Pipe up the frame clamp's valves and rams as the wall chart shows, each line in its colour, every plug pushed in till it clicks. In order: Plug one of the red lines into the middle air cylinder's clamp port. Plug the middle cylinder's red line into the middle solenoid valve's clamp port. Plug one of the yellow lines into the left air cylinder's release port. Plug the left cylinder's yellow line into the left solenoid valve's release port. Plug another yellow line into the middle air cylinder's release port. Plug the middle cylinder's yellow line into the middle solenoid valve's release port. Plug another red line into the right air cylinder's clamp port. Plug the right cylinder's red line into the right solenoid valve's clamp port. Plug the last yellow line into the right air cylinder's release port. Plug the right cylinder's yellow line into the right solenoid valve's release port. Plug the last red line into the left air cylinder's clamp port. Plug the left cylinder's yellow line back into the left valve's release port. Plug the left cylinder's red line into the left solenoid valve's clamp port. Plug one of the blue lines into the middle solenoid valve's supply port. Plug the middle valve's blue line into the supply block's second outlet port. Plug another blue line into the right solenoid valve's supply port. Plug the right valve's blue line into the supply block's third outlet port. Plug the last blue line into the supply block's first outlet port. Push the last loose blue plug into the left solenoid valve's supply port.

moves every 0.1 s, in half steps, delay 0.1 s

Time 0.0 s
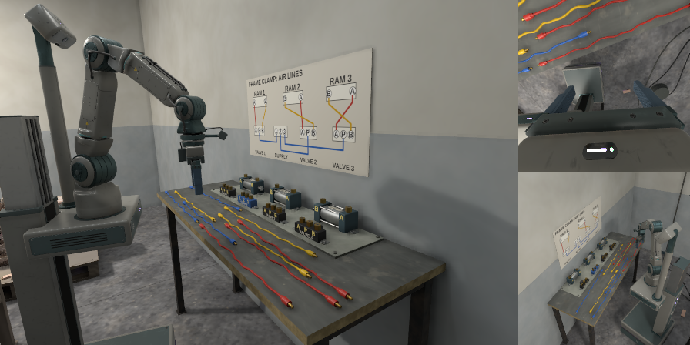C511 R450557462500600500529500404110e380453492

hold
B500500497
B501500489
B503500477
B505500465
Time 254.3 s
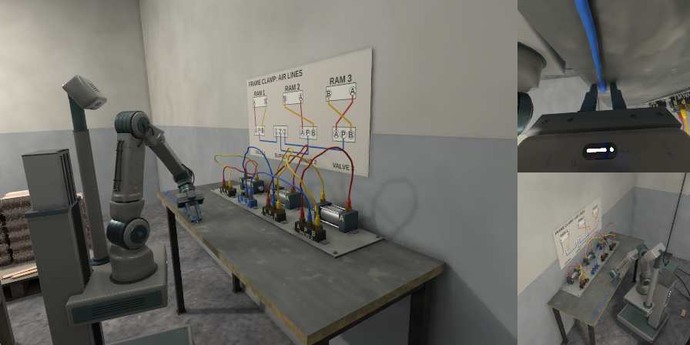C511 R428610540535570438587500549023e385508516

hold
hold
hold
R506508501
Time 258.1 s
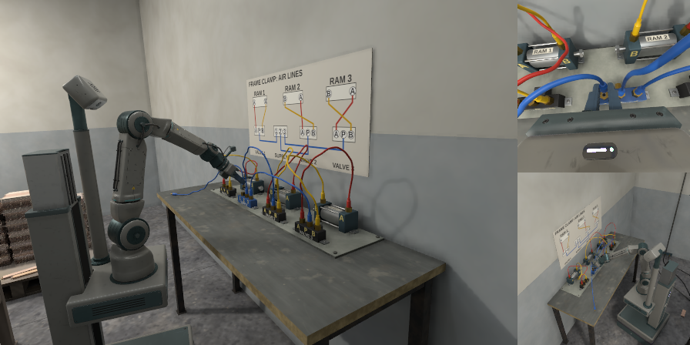C511 R475584597560571537551501414014e388508512

hold
hold
hold
R496512500
R490524499
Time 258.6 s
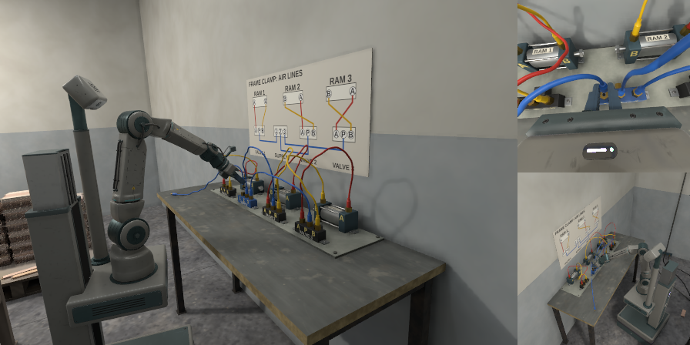C511 R475584597560571537551501414014e388508512

R491528501
R497524499
R503518501
R503512501
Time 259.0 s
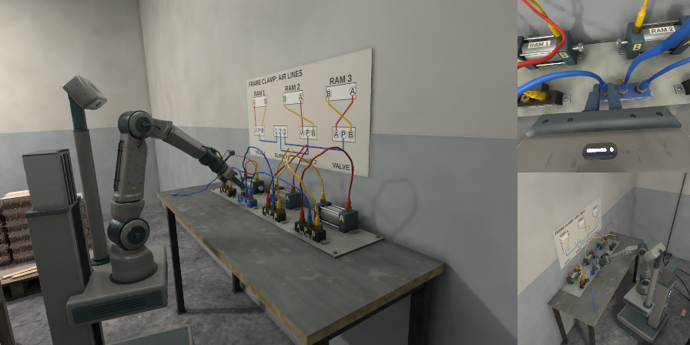C511 R473590597560571537551501414014e389508513

R500510500
R500508500
hold
hold
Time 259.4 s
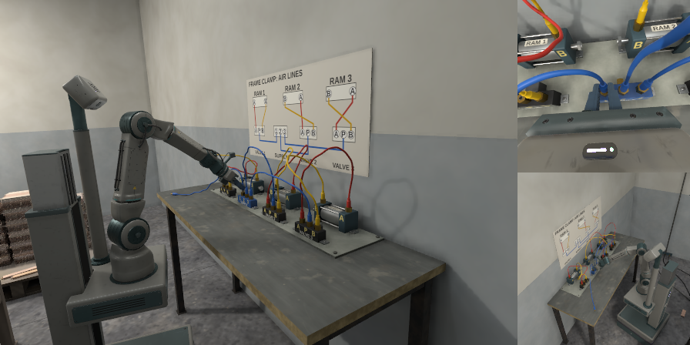C511 R474592597560571537551501414014e390508515

hold
R499512498
R497520499
R499524498
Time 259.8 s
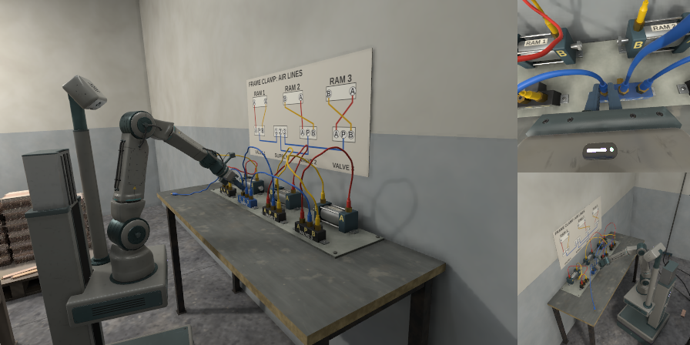C511 R474592597560571537551501414014e390508515

R499524498
R499524498
R500522500
R499510498
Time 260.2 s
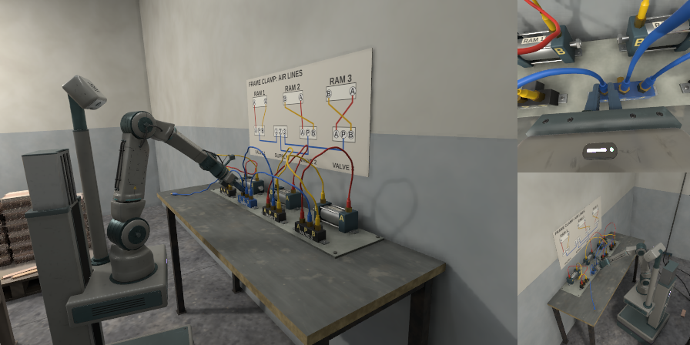C511 R473594597561570538552501414014e390509516

R499504498
R499498498
R497494499
R497492499
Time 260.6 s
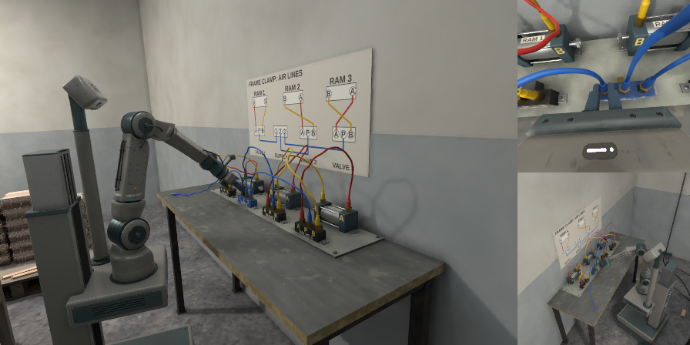C511 R474594597560571537551501414014e390509515

hold
hold
R499498498
hold
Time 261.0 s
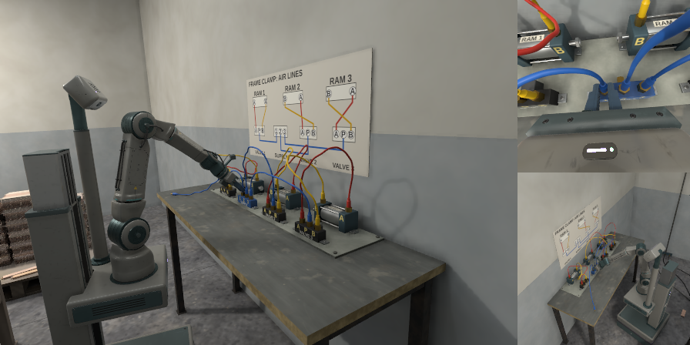C511 R474594597560571537551501414014e390509515

hold
hold
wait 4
R500500500500500500510
hold
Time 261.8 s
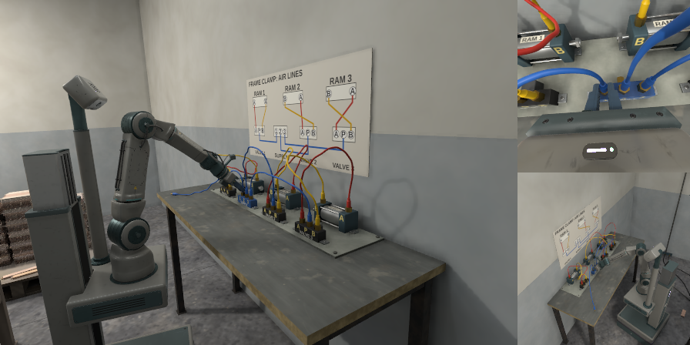C511 R474594597560571537551501414014e390509515

R499500498
R484490489
R460474478
R434470478503502508500
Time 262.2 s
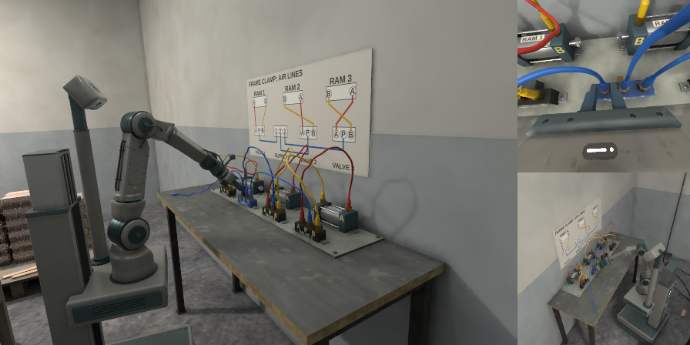C511 R472593596560571537551501414024e389508514

R418480490507506522500
R415492511510508534500
R420504534510508543500
R426510548511510547500
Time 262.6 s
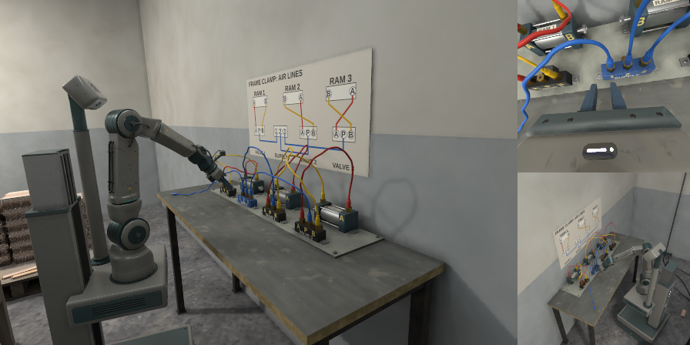C511 R457589594551577538547512413024e381507506

R430514553507512550500
R430512553506512551500
R431512555505512549500
R431510555502514548500
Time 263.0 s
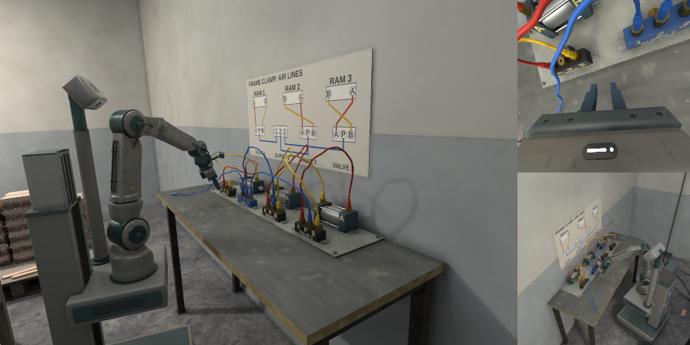C511 R441591605525588539532531410024e384507510

R431510552500514549500
R433510551499514548500
R433510551496514547500
R431510552492514547500
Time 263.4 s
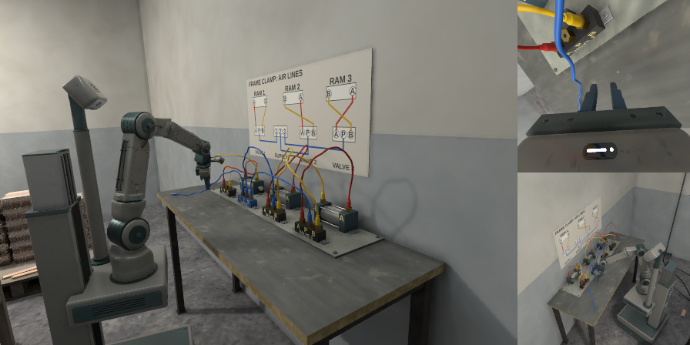C511 R426593616497592538509539408024e390509519

R433508551489514547500
R433506551489512547500
R435508550488512545500
R434508549485512545500
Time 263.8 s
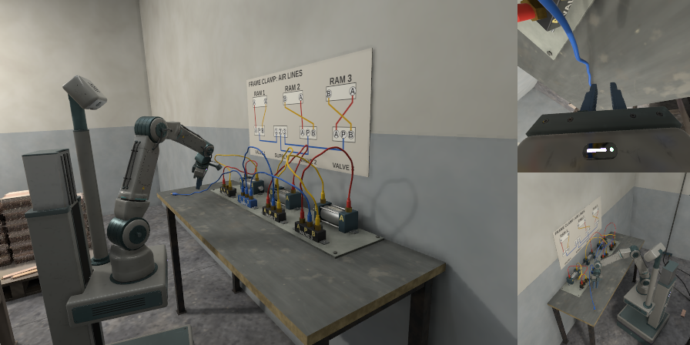C511 R411595627469589533487531406024e397514530

R434508549484512546500
R436510549482510542500
R438510548481508538500
R442510543486506530500
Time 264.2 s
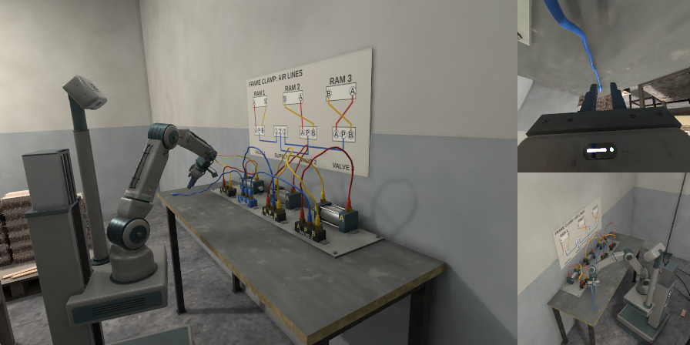C511 R397597638444578526471511405024e404522543

R452512537493504519500
R469510526
R487504510499500503500
hold
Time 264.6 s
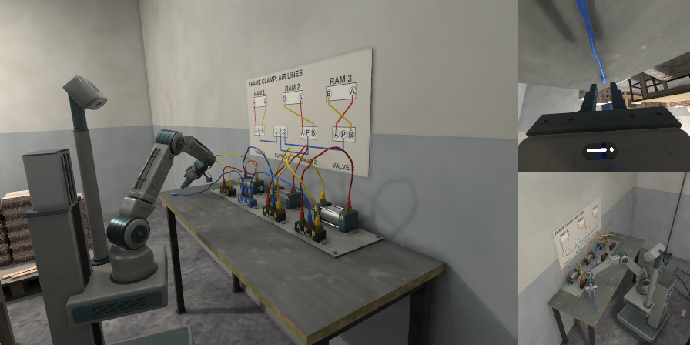C511 R387599646433571522468499405024e406528552

hold
R498502501
R483508506500502500500
R464516511500504500500
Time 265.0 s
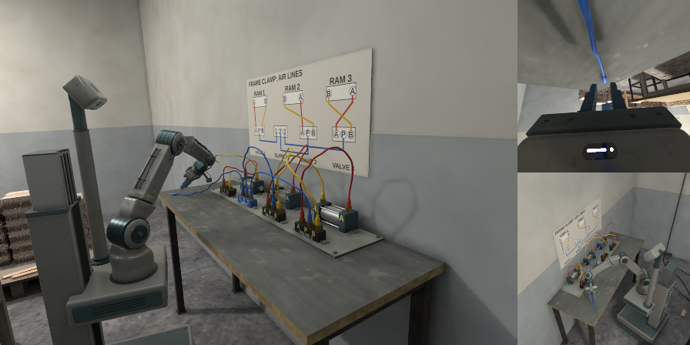C511 R387599646433570522468499405024e406528552

R452522514500504500500
R453526515500506500500
R459530514
R470530509
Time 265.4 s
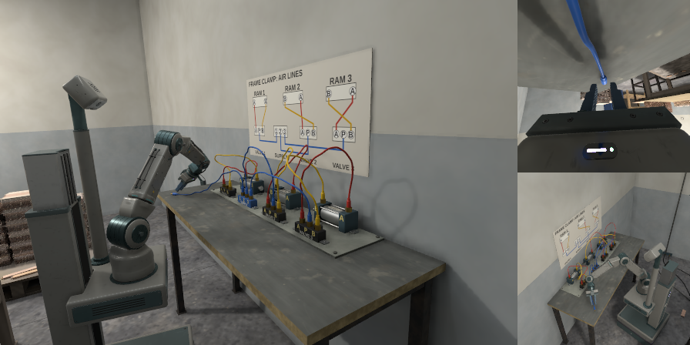C511 R378604649433570524465499406024e403529554

R481524507
R490518504
R496512500
R497510499
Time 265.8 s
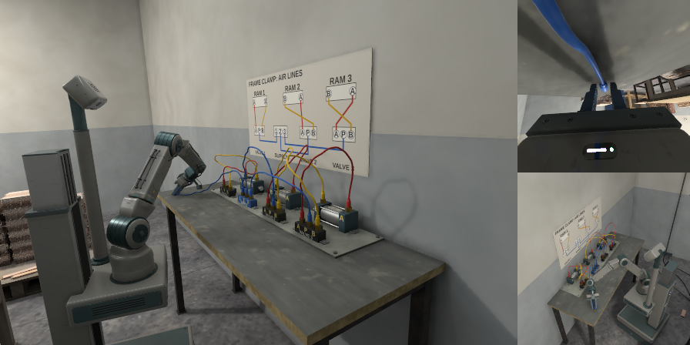C511 R373609650433570525464499407024e402530556

hold
R499508498499500498500
hold
hold
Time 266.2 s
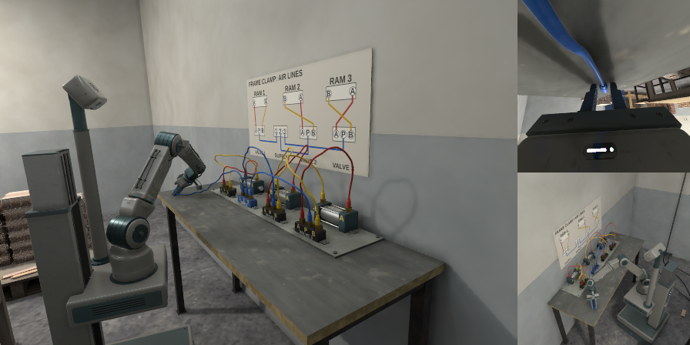C511 R373610650434570526464500407024e402530556

R500508500498500501476
hold
hold
hold
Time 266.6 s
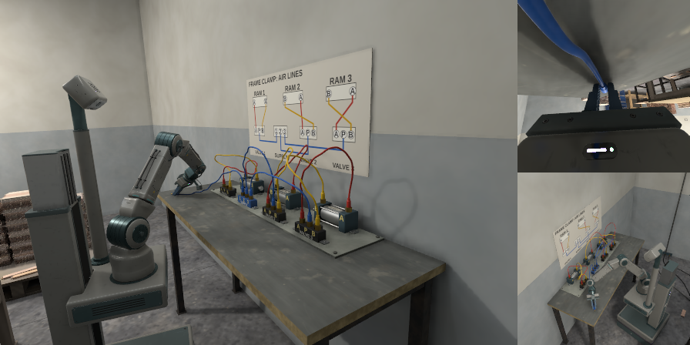C511 R373610651433570526464500407014e402530556

hold
hold
R509482492500498496500
R521456485504498491500
R535442480514494477500
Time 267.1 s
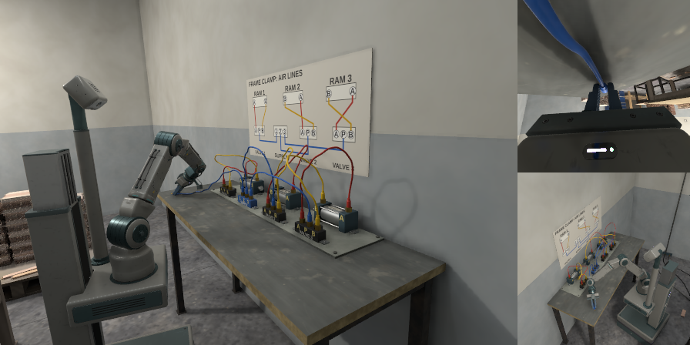C511 R374607650435571526464501407014e402530556

R547452478521490466500
R553462479521488458500
R556468477520488457500
R555474475519486455500
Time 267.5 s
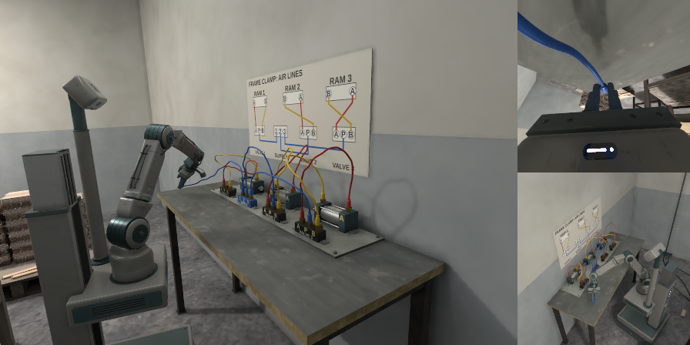C511 R384597645452582533474523406014e397521545

R558478473518486453500
R561480473515484453500
R561482473512484452500
R562484471511484453500
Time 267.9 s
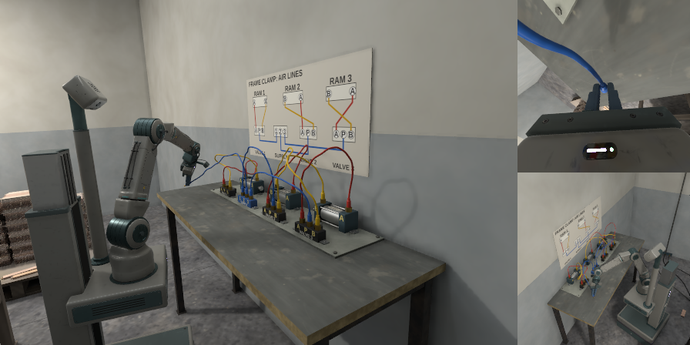C511 R397593640478589540496540408014e392515535

R562484471508484453500
R565484471505484452500
R564484474503484451500
R565484476500484451500
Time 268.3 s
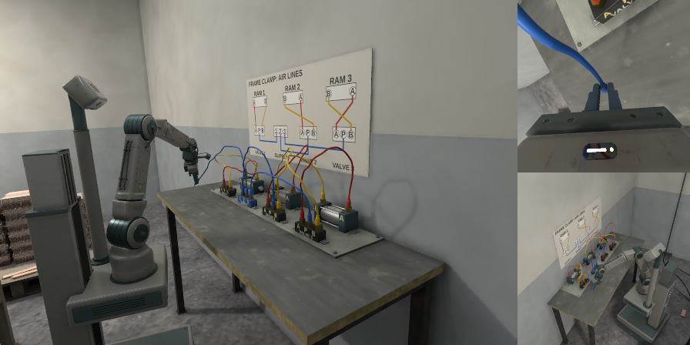C511 R411589634505590544522542412014e387511527

R566486477498484452500
R568486484495484451500
R570486487493486450500
R569488497493486450500
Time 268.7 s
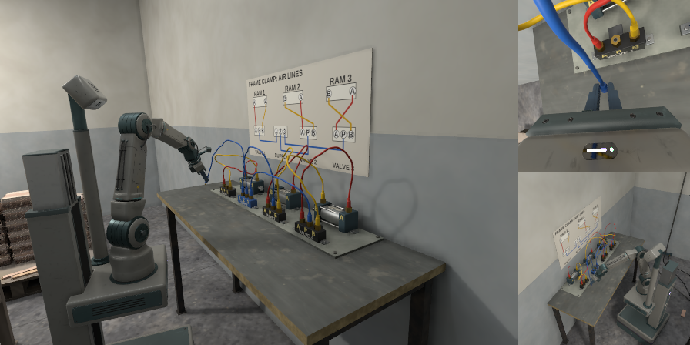C511 R425586630531584545546528416014e385510522

R572490502492488453500
R578492515490492461500
R581494527491494470500
R571500534494496483500
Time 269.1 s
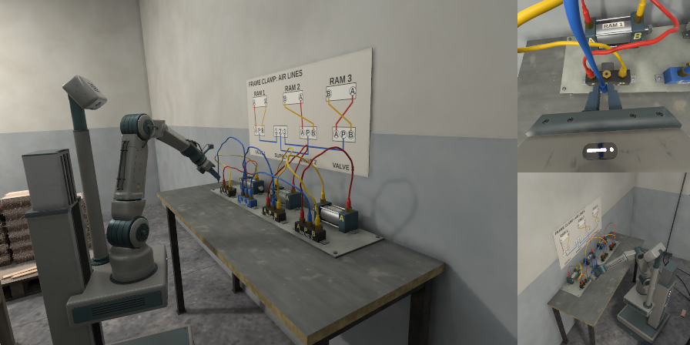C511 R441584632552574543559505419014e385511526

R551502529
R526500519
R509498506502500499500
hold
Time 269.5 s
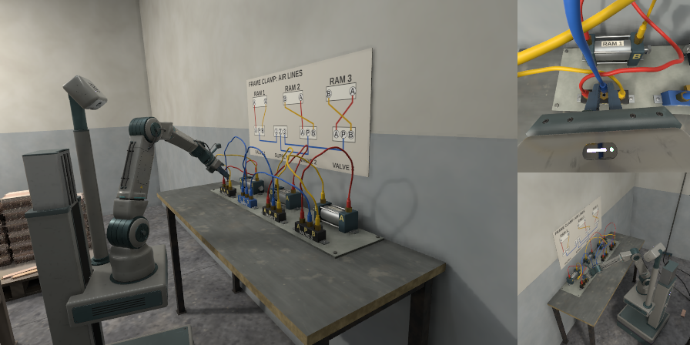C511 R451584637555572542560501420014e389514534

hold
hold
hold
hold
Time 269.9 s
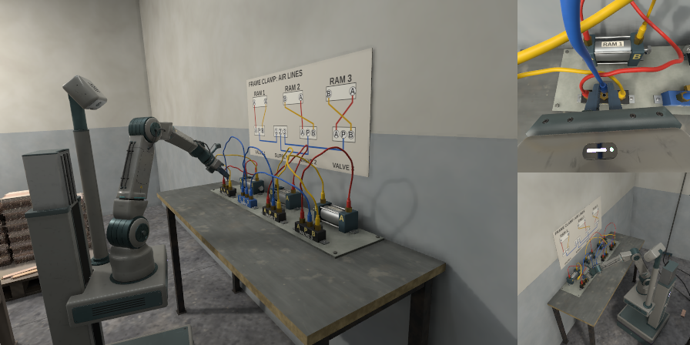C511 R451584637556571543560501420014e388514534

hold
hold
hold
hold
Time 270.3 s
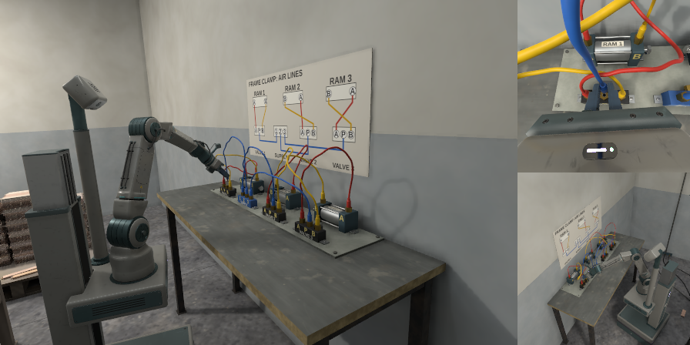C511 R451584637556571543560501420014e388514534

hold
R494508499
R489518497
R490522499
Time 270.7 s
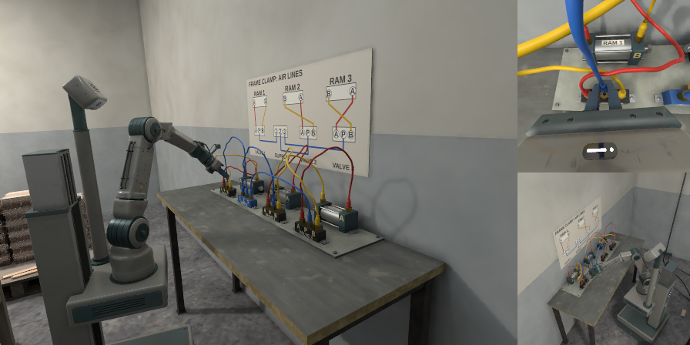C511 R450586637556571543560501420014e388514534

R497520499
R500518500
R503512501
R503508501
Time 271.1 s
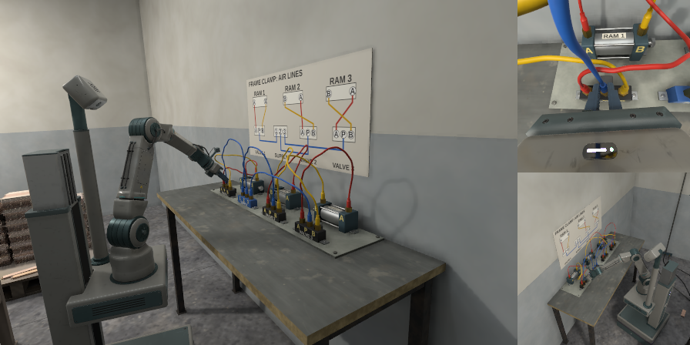C511 R449590637556571543560501420014e388514535

R500508500
R500508500
R500506500
hold
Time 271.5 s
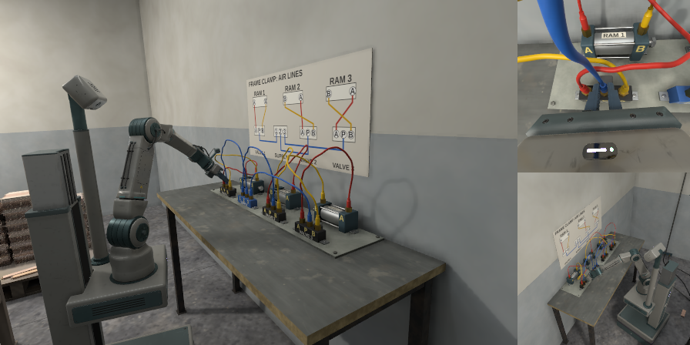C511 R449591637556571543560501420014e388514535

hold
hold
hold
R500512500
R500520500
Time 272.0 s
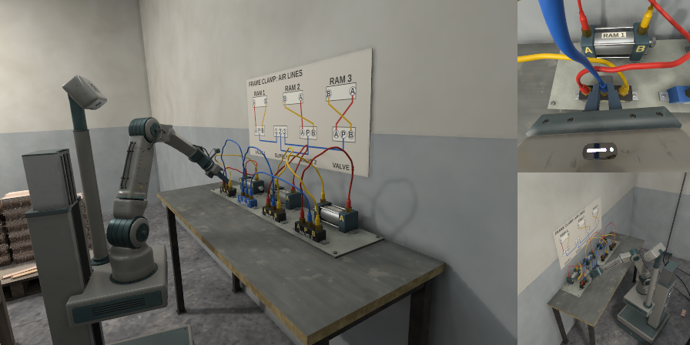C511 R449591637556571543560501420014e388514535

R500524500
R500526500
R500526500
hold
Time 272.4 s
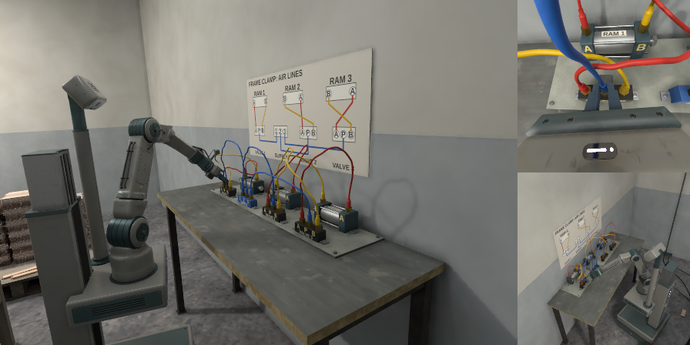C511 R449592637556570544560502420014e387515536

R500512500
R500504500
R500498500
R500494500
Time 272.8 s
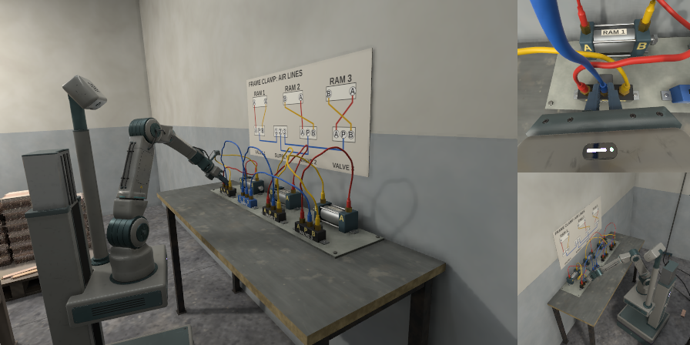C511 R449593637556571543560501420014e388515536

hold
hold
hold
R500498500500500500500
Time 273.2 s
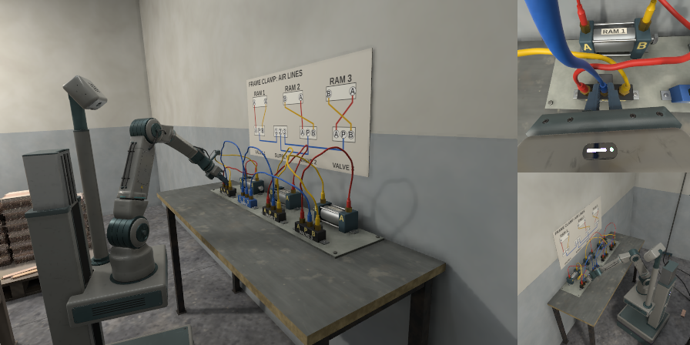C511 R449593637555572542560501420014e388515536

hold
hold
hold
R500500500500500500500
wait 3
R500500500500500500514
hold
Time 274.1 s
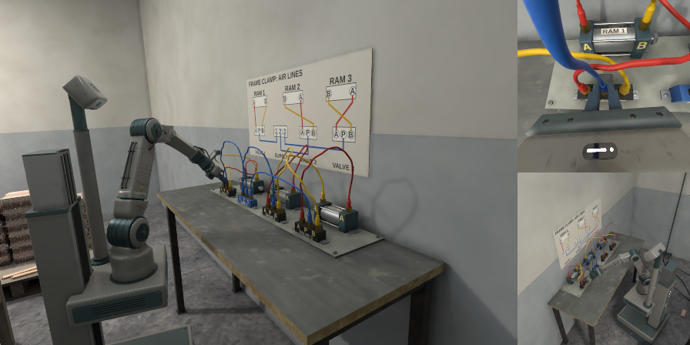C511 R449593637555572542560501420014e388515537

hold
R488492489502500499500
R468478475
R445466461
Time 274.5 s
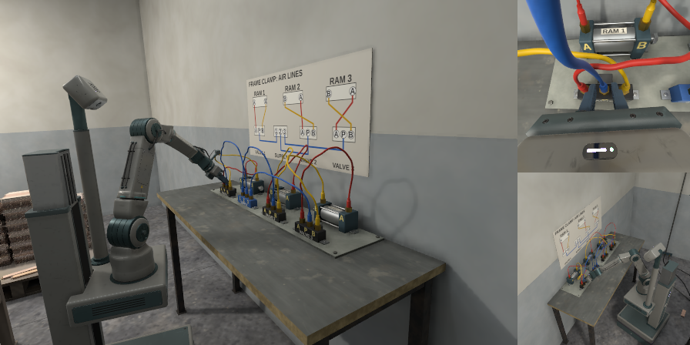C511 R449592636555572542560501420028e388514535

R430462449
R422460440
R417458436
R420460439
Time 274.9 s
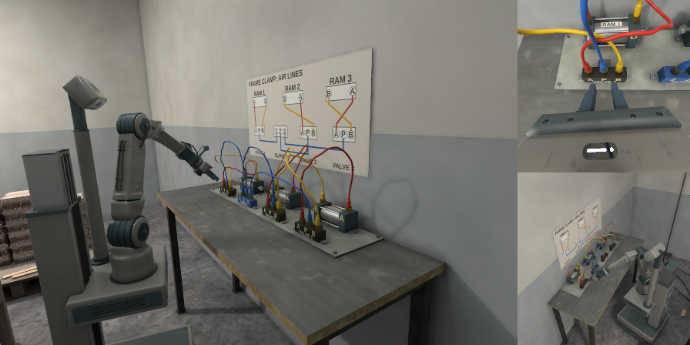C511 R435584626556571543560501420028e381509521

R426462445
R440470453
R454478465
R473488479
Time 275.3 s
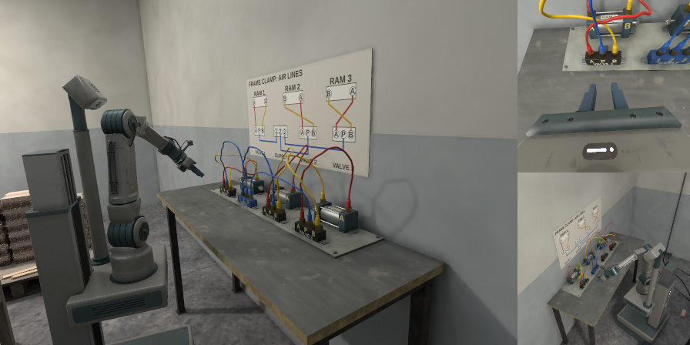C511 R419576614556571543560501420028e377506505

R487494491
R497500499
R500500500
hold
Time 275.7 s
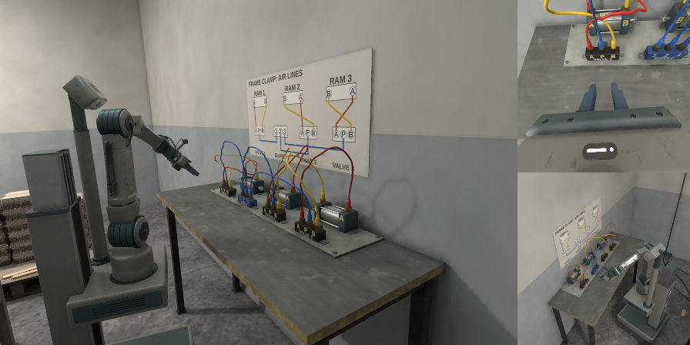C511 R415575611556572542560501420028e377506502

hold
hold
hold
hold
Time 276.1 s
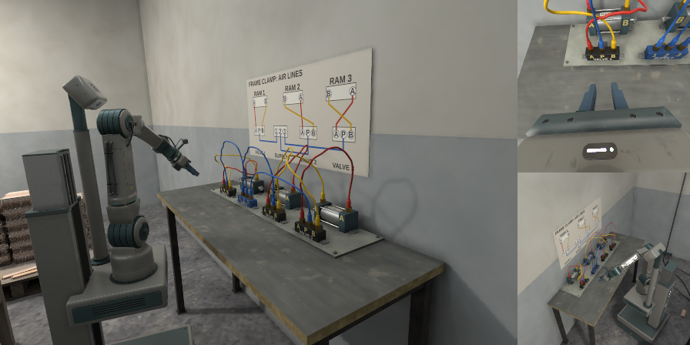C511 R415575611556572542560501420028e377506502

hold
hold
hold
hold
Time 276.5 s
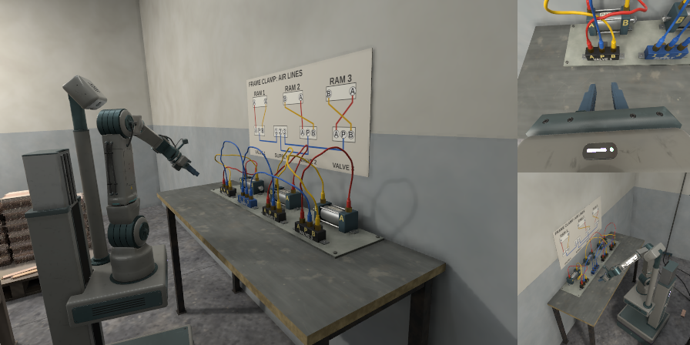C511 R415575611556572542560501420028e377506502

done
